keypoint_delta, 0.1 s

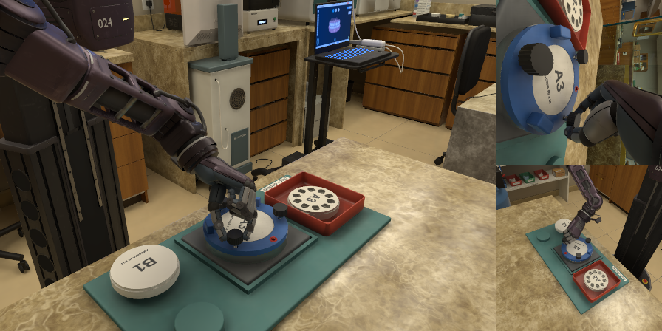R -20 357 482, 3 76 -65, 100 3 8, 11, tips 14 23 104, 13 55 105, 5 38 53, -9 36 47, -18 35 43. Base. Camera 427, 0 45 89, 100 0 0

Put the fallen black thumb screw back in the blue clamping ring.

R500501500512501501490500499t501509498i501492498m500500500r500500500l500500500 B500500500
